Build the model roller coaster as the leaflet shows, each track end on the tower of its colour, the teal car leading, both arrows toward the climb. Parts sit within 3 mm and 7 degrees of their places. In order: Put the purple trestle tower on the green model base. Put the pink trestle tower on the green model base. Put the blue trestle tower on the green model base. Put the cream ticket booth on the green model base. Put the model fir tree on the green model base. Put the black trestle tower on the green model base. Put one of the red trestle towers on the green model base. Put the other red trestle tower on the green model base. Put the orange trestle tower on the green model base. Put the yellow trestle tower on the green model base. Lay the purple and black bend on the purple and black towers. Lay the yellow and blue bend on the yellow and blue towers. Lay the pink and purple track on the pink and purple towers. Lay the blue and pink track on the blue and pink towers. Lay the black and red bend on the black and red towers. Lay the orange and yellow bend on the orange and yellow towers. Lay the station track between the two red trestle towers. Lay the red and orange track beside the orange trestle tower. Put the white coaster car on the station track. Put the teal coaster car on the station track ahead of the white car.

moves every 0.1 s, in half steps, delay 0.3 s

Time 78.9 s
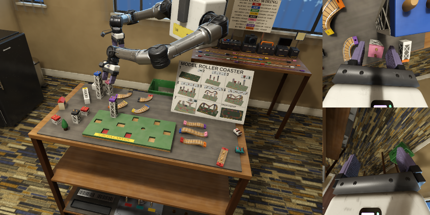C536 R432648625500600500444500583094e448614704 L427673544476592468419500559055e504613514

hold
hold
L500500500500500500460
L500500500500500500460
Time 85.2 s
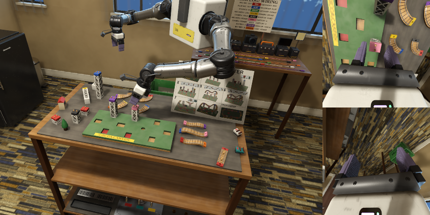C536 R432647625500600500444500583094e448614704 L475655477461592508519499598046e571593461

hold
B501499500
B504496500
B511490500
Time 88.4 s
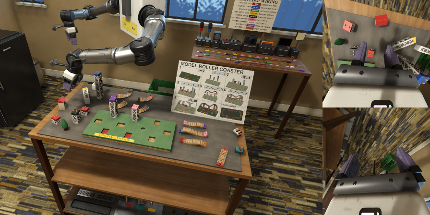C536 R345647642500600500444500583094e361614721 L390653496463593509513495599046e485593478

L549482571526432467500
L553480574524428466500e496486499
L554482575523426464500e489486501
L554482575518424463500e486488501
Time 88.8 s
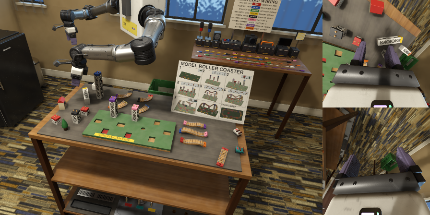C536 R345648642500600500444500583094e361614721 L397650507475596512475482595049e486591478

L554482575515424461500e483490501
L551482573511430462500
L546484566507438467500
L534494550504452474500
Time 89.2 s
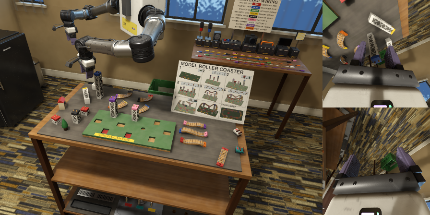C536 R346648642500600500444500583094e361614721 L408646523493598516426484565049e483589478

L522500532503468481500
L513506516501484490500
L505506507501494496500
hold
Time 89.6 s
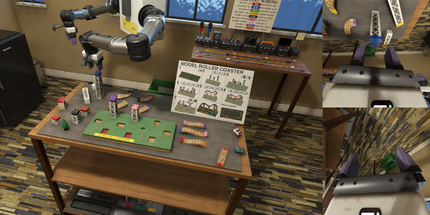C536 R346648642500600500444500583094e361614721 L416644533505598519406498534049e480589478

hold
hold
hold
hold
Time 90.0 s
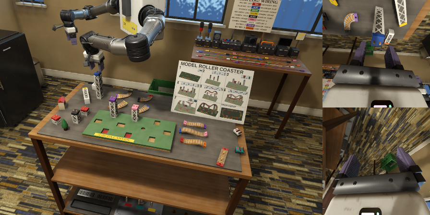C536 R346648642500600500444500583094e361614721 L416645534507598520405500532049e480589478

hold
hold
L501500498
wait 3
L500506500500498500500
L500514500
L501526498
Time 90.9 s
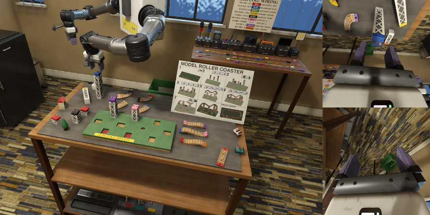C536 R346648642500600500444500583094e361614721 L417645534507598520405500532049e480589478

L500532500
L500536500
L500534500500500500488
L500528500
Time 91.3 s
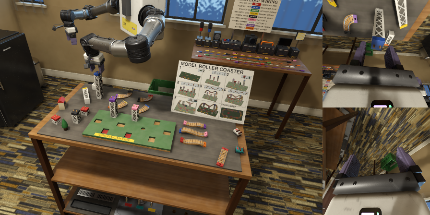C536 R346648642500600500444500583094e361614721 L417650534507598520405500531049e480591479

L500518500
L500508500
hold
hold
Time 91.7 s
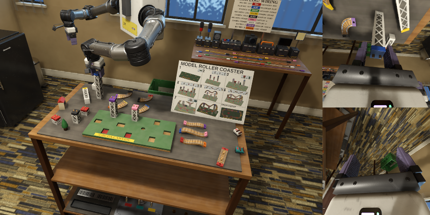C536 R346648642500600500444500583094e361614721 L417655534507598520405500531037e479594479

L500500500500500500463
hold
hold
hold
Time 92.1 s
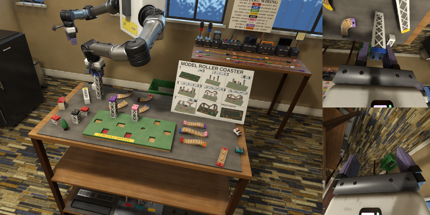C536 R346648642500600500444500583094e361614721 L417656534507598520405500531030e479595479

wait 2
L503492497
L508482494
L524470481
L546460468500498500500
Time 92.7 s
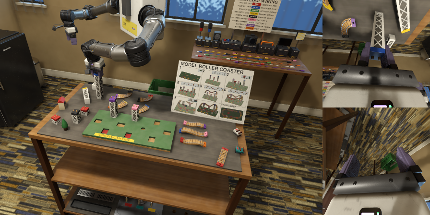C536 R345648642500600500444500583094e361614721 L417655534507598520405500531030e480594479

L569456454500496500500e593464487
L585456441
L593458435500496500500
L597458433
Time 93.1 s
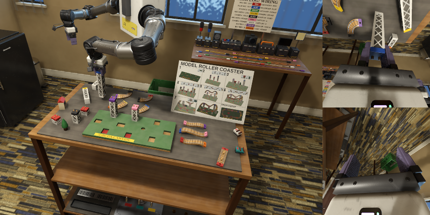C536 R345647642500600500444500583094e361614721 L425648528506598520405500530030e492589477

L596460434500496497500
L597458433500496497500
L597458433498496499500
L597460433
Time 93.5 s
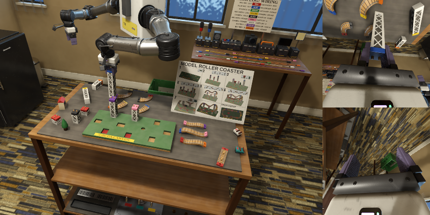C536 R346648642500600500444500583094e361614721 L445639514505598520404500527030e519585479

L597460433500496500500
L595460432
L595462432500496497500
L595468432500496497500e575504557
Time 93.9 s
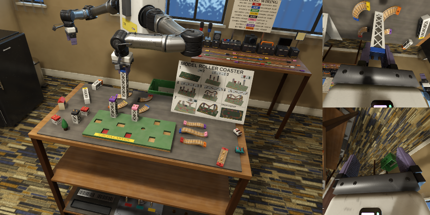C536 R346648642500600500444500583094e361614721 L465631501505598520403500525030e544582489

Re500504497 L592490436e564508555
L586516439500496500500e554508551
L579546444
L574570447498498499500
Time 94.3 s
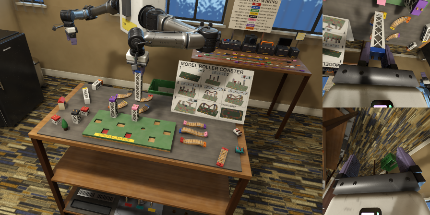C536 R346648642500600500444500583094e361614721 L484625487505598520402500522030e561583501

L566582454498498499500
L556580459
L542566470498498499500e505504507
Re499496502 L527548481
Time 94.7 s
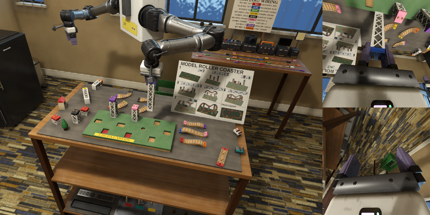C536 R346648642500600500444500583094e361614721 L500637477504598521402500520030e568582509

L511530491
L503516497
hold
hold
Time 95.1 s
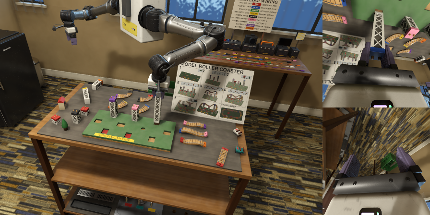C536 R345647642500600500444500583094e361613721 L506648473504598520402500519030e568582509

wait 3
L498502499
L498504496503500500500
L500506497
R500500500 L500508500
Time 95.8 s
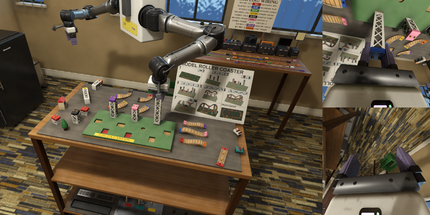C536 R346648642500600500444500583094e361613721 L506649473504598520402501519030e568582509

L500512500e499506502
L500512500e498508499
L500512500
L500510500
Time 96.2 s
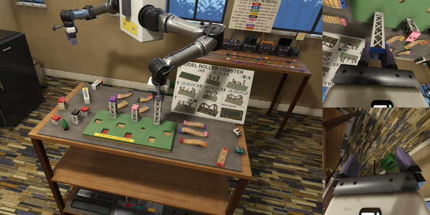C536 R346648642500600500444500583094e361613721 L506651472505598521402500519030e567583508

hold
L500504500
hold
hold
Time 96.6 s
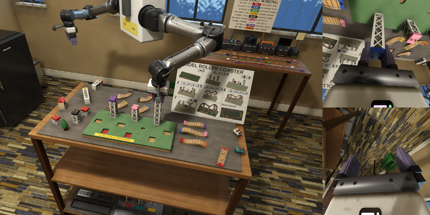C536 R346648641500600500444500583094e361613721 L506653472505598521402500519030e567583508

hold
L500504500500500500511
hold
hold
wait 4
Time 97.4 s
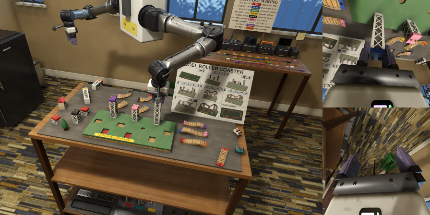C536 R346648642500600500444500583094e361614721 L506653472505598522402500519041e567583507

hold
hold
L500488500
L499474502500500500521
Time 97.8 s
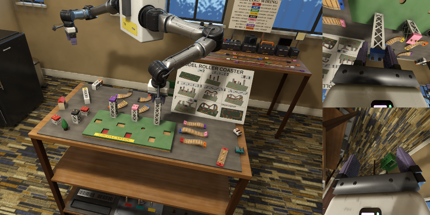C536 R346648642500600500444500583094e361613721 L506653472505598522402500519041e567583508

L493454502499502502500
L485442503499504502500
L461446509499510502500
L434464515497516503500
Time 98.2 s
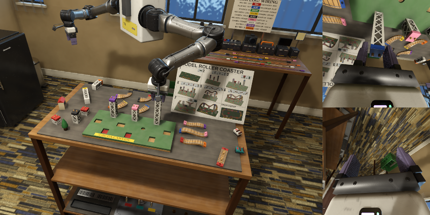C536 R346648642500600500444500583094e361613721 L505648472504598521402500520042e568583509

L405492521498524506500
L389514526498528506500
L379526528496530507500
L379528528496530507500
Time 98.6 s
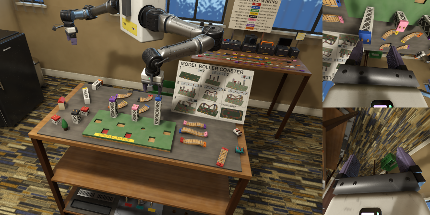C536 R346648642500600500444500583094e361614721 L493640475504598519405498530062e563582503

L379528528496532507500
L379528528495532506500
L379528528495530506500e389506445
L379528528496530507500e382502454
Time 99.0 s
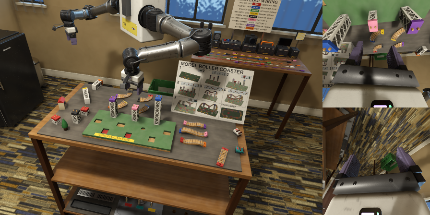C536 R346648642500600500444500583094e361614721 L468646481504599516414495551062e545584489

L380526526495532506500e379504462
L382530528496532505500
L380534529496530505500
L379534528495530506500
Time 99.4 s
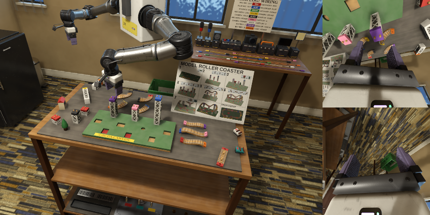C536 R346647642500600500444500583094e361613721 L443652486503599511427494569062e521585479

L380534526495530506500
L382536528496530505500
L382536528495530503500e375520517
L382536528495530503500e379518525
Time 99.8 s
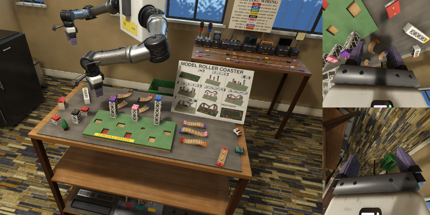C536 R346648642500600500444500583094e361613721 L418659492502600508444495583062e494589477

L383536526495532503500e378522535
L384538525495530503500
L390534524495528503500
L402532522495526503500
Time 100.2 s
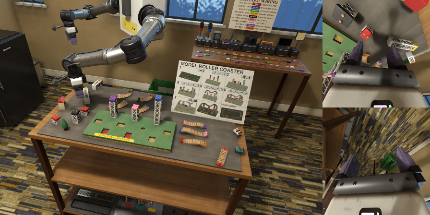C536 R345648642500600500444500583094e361613721 L393666498502600504464497593062e469594482

L425528517496520502500
L450524510496514502500
L475518502
L491510498
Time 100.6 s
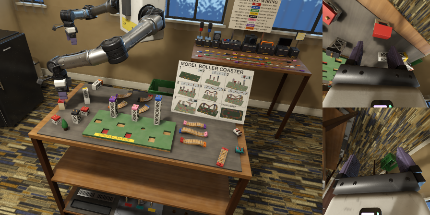C536 R345647642500600500444500583094e361613721 L373673503501600501482499598062e449599492

hold
L501502498
hold
hold
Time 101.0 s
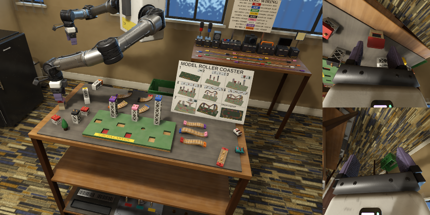C536 R346648642500600500444500583094e361613721 L370676503500600500485500599062e446601494

hold
L501506498
L501514498
L500524500
L500528500502500501489
L500526500
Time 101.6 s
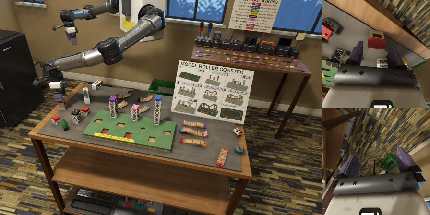C536 R346648642500600500444500583094e361613721 L370677503500600500485500599062e446602494

L500522500
hold
hold
hold
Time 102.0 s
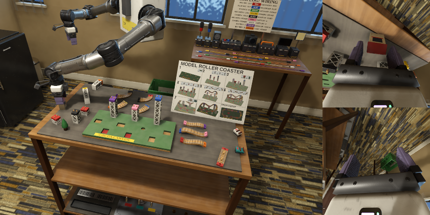C536 R346648642500600500444500583094e361613721 L370682503500600501485499599062e445605496

L500500500500500500460
L500500500500500500460
L500500500500500500460
L500500500500500500490
